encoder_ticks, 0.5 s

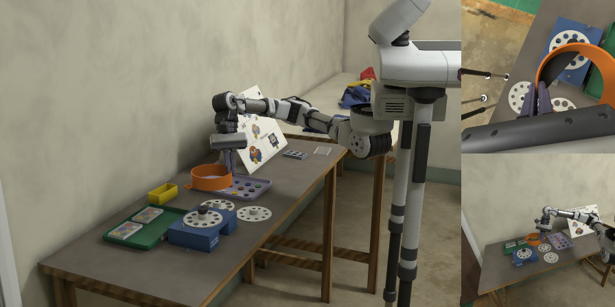R joints 50 92 -73 109 -62 86 -46, 666 129 166, -15 44 -88, 95 32 0, 4. Torso joints 561. Base. Camera 363 1716 781, 18 -93 -32, -98 -18 -3
2615,3095,1216,3287,1342,3029,1525,4,561,0,0,2048

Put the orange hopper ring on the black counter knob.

2435,3067,1166,3160,1317,3062,1354,0,561,0,0,2048
